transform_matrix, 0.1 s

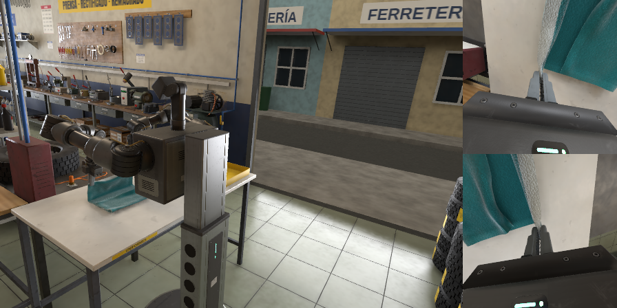R 585 -159 109, 23 0 -97, 97 -1 23, 4. L 587 99 110, 23 0 -97, -97 0 -23, 4. Base. Camera -779 918 757, 50 -82 -29, -84 -54 7
right matrix: 0.005 0.972 0.233 0.585 1.000 -0.006 0.001 -0.159 0.003 0.233 -0.972 0.109; gripper: 0.004
left matrix: -0.004 -0.974 0.227 0.587 -1.000 0.004 -0.002 0.099 0.002 -0.227 -0.974 0.110; gripper: 0.004
base: 0.000 0.000 0.000

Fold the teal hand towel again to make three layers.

right matrix: 0.005 0.968 0.249 0.576 1.000 -0.005 0.002 -0.158 0.003 0.249 -0.968 0.115; gripper: 0.002
left matrix: -0.004 -0.969 0.247 0.578 -1.000 0.004 -0.001 0.098 0.000 -0.247 -0.969 0.115; gripper: 0.002
base: -0.045 0.000 0.000
